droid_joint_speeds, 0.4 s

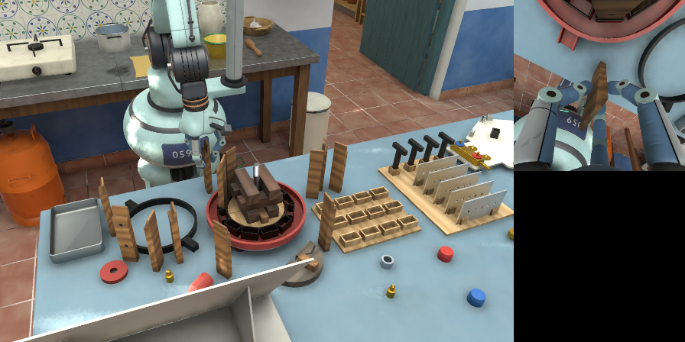R joints 2 5 140 7 27 82, 289 3 102, 1 5 -100, 0 -100 -5, 19, tips 0 -19 147, 15 9 147, -14 9 147. Torso joints 280. Base. Camera 1129 -180 687, -75 29 -59, 36 93 1

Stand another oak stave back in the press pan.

[0.01, -0.10, -0.03, -0.02, 0.12, 0.02, 0.90, 0.000, 0.003, -0.003, -0.015, -0.008, -0.004, 0.005, -0.003, -0.004, 0.000, 0.000, 0.000, 0.000]
